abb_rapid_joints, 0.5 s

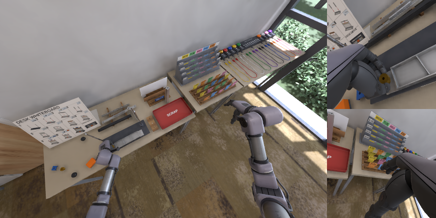R joints 8 35 117 30 -84 15, 500 -399 351, 0 0 -100, 100 0 0, 96, tips 15 -12 123, 26 105 124, 5 106 125, -16 106 122, -40 102 103. L joints -17 12 87 -19 -43 55, 349 407 47, -1 0 -100, -80 -60 1, 22, tips 15 -27 124, 22 -64 125, 5 -64 125, -12 -42 57, -28 -40 51. Torso joints 597. Base. Head 0 63. Camera 223 0 950, 45 0 -89, 0 -100 0
T_ROB_R: MoveAbsJ [8.1,34.7,117.1,30.1,-84.1,15.1], vmax, fine, tool0;
T_ROB_R: g_MoveTo 96.0;
T_ROB_R: Set_thumb [15.0,-12.1,123.1];
T_ROB_R: Set_index [25.9,105.4,124.4];
T_ROB_R: Set_middle [5.0,106.3,125.3];
T_ROB_R: Set_ring [-16.1,106.2,121.7];
T_ROB_R: Set_little [-39.7,102.0,103.2];
T_ROB_L: MoveAbsJ [-17.3,11.6,86.7,-19.5,-43.3,54.5], vmax, fine, tool0;
T_ROB_L: g_MoveTo 21.9;
T_ROB_L: Set_thumb [15.3,-26.9,123.9];
T_ROB_L: Set_index [22.0,-63.9,124.9];
T_ROB_L: Set_middle [5.0,-63.7,125.1];
T_ROB_L: Set_ring [-11.7,-41.8,56.6];
T_ROB_L: Set_little [-27.7,-39.9,51.1];
Set_torso [597.0];
Set_base [0.0,0.0,0.0];
Set_head [0.0,63.0];

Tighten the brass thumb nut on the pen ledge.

T_ROB_R: MoveAbsJ [8.1,34.7,117.1,30.0,-84.1,15.1], vmax, fine, tool0;
T_ROB_R: Set_thumb [15.0,-12.0,123.1];
T_ROB_L: MoveAbsJ [-2.1,3.6,73.3,-33.4,-79.6,107.3], vmax, fine, tool0;
T_ROB_L: g_MoveTo 30.2;
T_ROB_L: Set_thumb [15.1,-23.6,124.3];
T_ROB_L: Set_index [22.0,-67.8,125.1];
T_ROB_L: Set_middle [5.0,-68.4,125.1];
T_ROB_L: Set_ring [-11.7,-41.2,58.7];
T_ROB_L: Set_little [-27.6,-38.9,53.0];
